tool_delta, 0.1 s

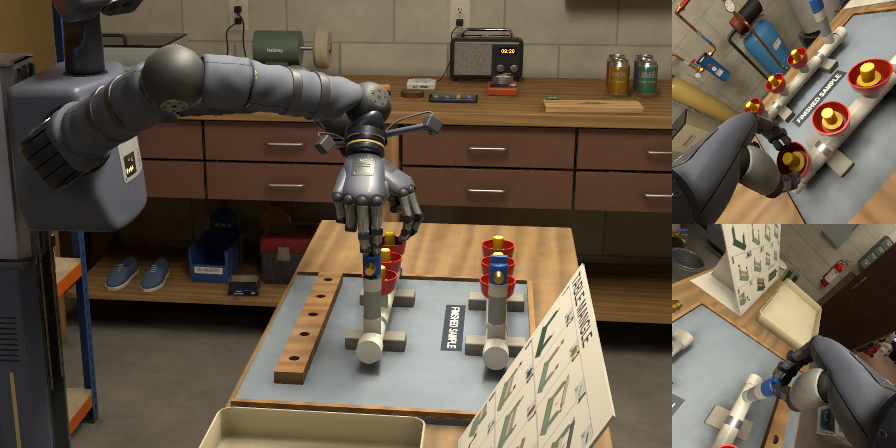R 49 538 1607, 1 100 -2, -14 -2 -99, 3, tips 15 38 124, 23 55 125, 6 55 125, -10 43 56, -22 42 51. L 89 609 1895, 0 100 0, -91 0 42, 40, tips 15 -19 125, 24 -74 126, 6 -74 126, -10 -40 66, -21 -39 59. Camera 1600, 0 30 95, 100 1 0

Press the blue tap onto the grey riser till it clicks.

R500500505500500500497t502518493i499490496m499490495r500499500l500500500 L500500500t500500500i500500500m500500500r500500500l501500500
